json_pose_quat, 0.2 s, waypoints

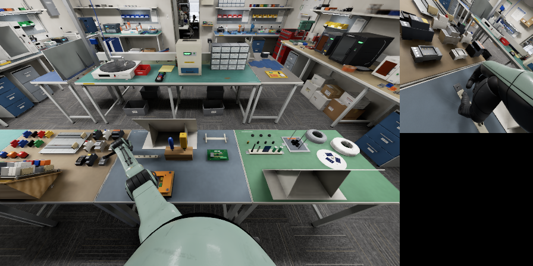R 680 520 13, 1 0 -100, 87 50 0, 10, tips 22 35 129, 24 77 131, 8 52 89, -13 48 80. Base. Head 0 45. Camera 111 1 811, 71 0 -71, 0 -100 0
{"arm": {"position": [0.680, 0.520, 0.013], "rotation": [0.002, 0.501, 0.866, 0.001], "gripper": 0.010, "thumb": [0.022, 0.035, 0.129], "index": [0.024, 0.077, 0.131], "middle": [0.008, 0.052, 0.089], "ring": [-0.013, 0.048, 0.080]}, "base": [0.000, 0.000, 0.000], "head": [0.001, 0.785]}

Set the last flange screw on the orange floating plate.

{"arm": {"position": [0.681, 0.520, 0.010], "rotation": [0.000, 0.498, 0.867, 0.000], "gripper": 0.008, "thumb": [0.022, 0.038, 0.129], "index": [0.024, 0.074, 0.131], "middle": [0.007, 0.052, 0.089], "ring": [-0.013, 0.048, 0.079]}, "base": [-0.001, 0.000, 0.000], "head": [0.001, 0.787]}
